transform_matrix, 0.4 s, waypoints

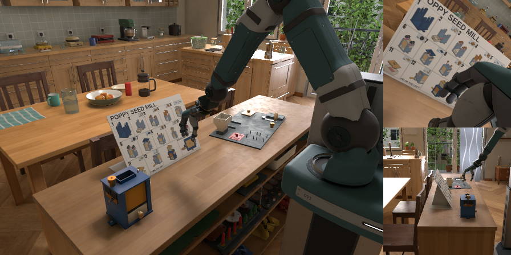R 21 -531 1013, 7 -3 -100, -20 -98 2, 37, tips 16 21 125, 24 73 126, 7 73 125. Base. Camera 696 117 1474, -66 -62 -42, -69 73 1
matrix: 0.978 -0.198 0.066 0.021 -0.196 -0.980 -0.032 -0.531 0.071 0.018 -0.997 1.013; gripper: 0.037; thumb: 0.016 0.021 0.125; index: 0.024 0.073 0.126; middle: 0.007 0.073 0.125
base: 0.000 0.000 0.000

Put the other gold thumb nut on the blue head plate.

matrix: 0.958 -0.285 -0.016 -0.092 -0.285 -0.959 -0.004 -0.525 -0.014 0.009 -1.000 1.014; thumb: 0.015 0.021 0.125; index: 0.024 0.072 0.126
